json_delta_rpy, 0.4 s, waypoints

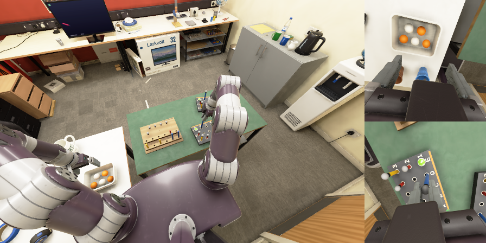R 445 -383 931, 3 22 -97, 98 -19 -2, 17. L 361 383 991, 0 0 -100, 0 -100 0, 94. Base. Camera 8 -27 1700, 51 -21 -83, -38 -92 0

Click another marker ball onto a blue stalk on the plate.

{"right": {"position": {"x": -1.8, "y": 0.5, "z": -9.1}, "grip": 0.00}, "left": {"position": {"x": -0.1, "y": 0.0, "z": 0.1}}, "base": {"forward": 0.1, "left": 0.0, "turn_left": 0.0}}
